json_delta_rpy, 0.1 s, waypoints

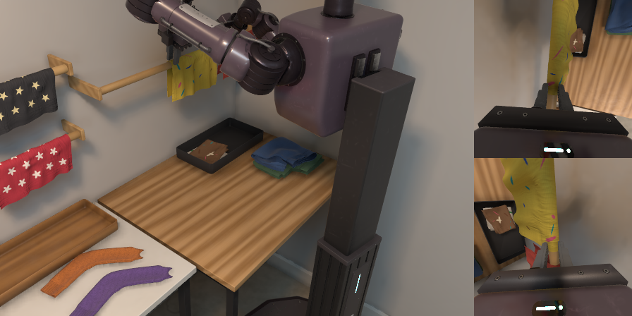R 632 -73 1280, 69 13 -71, 70 15 70, 20. L 595 136 1286, 33 -7 -94, -93 -21 -31, 19. Base. Camera -633 892 1822, 64 -55 -54, -64 -77 3

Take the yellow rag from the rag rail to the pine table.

{"right": {"position": {"x": 2.7, "y": 0.8, "z": -0.5}, "rotation": {"roll": 0.3, "pitch": -0.6, "yaw": 0.0}, "grip": 0.09}, "left": {"position": {"x": 2.1, "y": 0.5, "z": -1.6}, "rotation": {"roll": -0.2, "pitch": -0.3, "yaw": -0.1}, "grip": 0.08}, "base": {"forward": 0.1, "left": -0.1, "turn_left": 0.0}}
